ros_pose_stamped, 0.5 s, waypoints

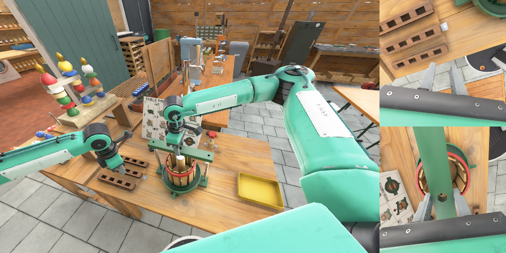R 487 -57 249, -2 -3 -100, -87 49 0, 40. L 485 204 187, 1 0 -100, -87 -50 0, 27. Base. Camera 139 -19 696, 72 -18 -67, -23 -97 0
right_pose: {position: {x: 0.4865, y: -0.0569, z: 0.2495}, orientation: {x: 0.503, y: -0.864, z: 0.007, w: 0.017}}
right_gripper: {position: 0.0400}
left_pose: {position: {x: 0.4854, y: 0.2040, z: 0.1867}, orientation: {x: 0.865, y: -0.502, z: 0.004, w: 0.000}}
left_gripper: {position: 0.0272}
base: {forward: 0.0000, left: 0.0000, turn_left: 0.000}

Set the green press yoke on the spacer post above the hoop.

right_pose: {position: {x: 0.4863, y: -0.0568, z: 0.2240}, orientation: {x: 0.504, y: -0.864, z: 0.008, w: 0.018}}
right_gripper: {position: 0.0286}
left_pose: {position: {x: 0.4850, y: 0.2042, z: 0.1869}, orientation: {x: 0.865, y: -0.502, z: 0.004, w: 0.000}}
base: {forward: 0.0001, left: -0.0002, turn_left: 0.000}
